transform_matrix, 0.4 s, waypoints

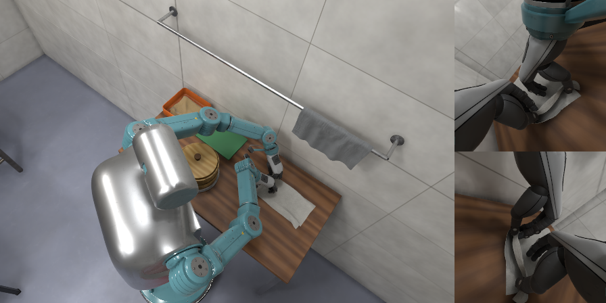R 509 38 20, 1 -1 -100, 82 -58 1, 47, tips 15 16 124, 21 78 125, 4 78 125. L 570 75 43, 0 -1 -100, -15 99 -1, 0, tips 15 -43 123, 22 -55 125, 4 -55 124. Base. Camera 36 -387 1372, 26 43 -87, 90 -42 6
right matrix: 0.579 0.815 0.008 0.509 0.815 -0.579 -0.014 0.038 -0.007 0.014 -1.000 0.020; gripper: 0.047; thumb: 0.015 0.016 0.124; index: 0.021 0.078 0.125; middle: 0.004 0.078 0.125
left matrix: -0.989 -0.150 0.002 0.570 -0.150 0.989 -0.006 0.075 -0.001 -0.006 -1.000 0.043; gripper: 0.000; thumb: 0.015 -0.043 0.123; index: 0.022 -0.055 0.125; middle: 0.004 -0.055 0.124
base: 0.000 0.000 0.000

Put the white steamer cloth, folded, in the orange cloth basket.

right matrix: 0.571 0.821 0.009 0.509 0.821 -0.571 -0.014 0.038 -0.006 0.015 -1.000 0.014; gripper: 0.052; thumb: 0.015 0.013 0.124; index: 0.021 0.081 0.125; middle: 0.004 0.081 0.125
left matrix: -0.988 -0.155 0.001 0.570 -0.155 0.988 -0.010 0.075 0.000 -0.010 -1.000 0.043; thumb: 0.017 -0.058 0.117; index: 0.020 -0.044 0.120; middle: 0.004 -0.051 0.123
